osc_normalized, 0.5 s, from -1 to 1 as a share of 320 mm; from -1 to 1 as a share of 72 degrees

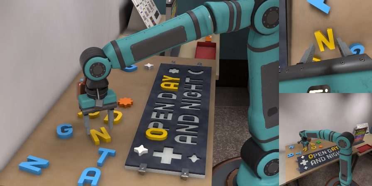R 657 236 41, 0 0 -100, 88 48 0, 66. Base. Camera 419 1253 718, 9 -88 -47, -99 -10 0

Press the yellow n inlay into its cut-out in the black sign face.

[0.001, -0.002, -0.056, 0.000, 0.000, 0.000, -0.20, 0.000, 0.000, 0.000]
